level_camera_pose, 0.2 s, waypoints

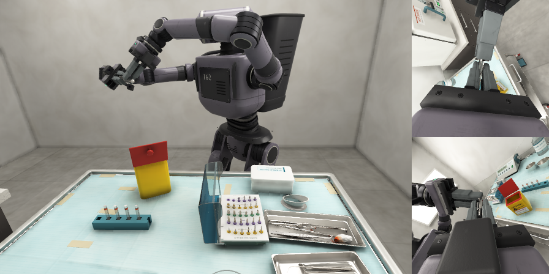R -306 93 849, 61 2 -79, -63 62 -47, 14. L -279 89 824, -68 71 -20, 57 68 46, 11. Camera 435, -3 37 93, 100 7 0
R423523462561502421437562453014 L430522456432571480557568546011

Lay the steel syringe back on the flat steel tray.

R424523462561502421437562453030 L430522456432571480557568546000
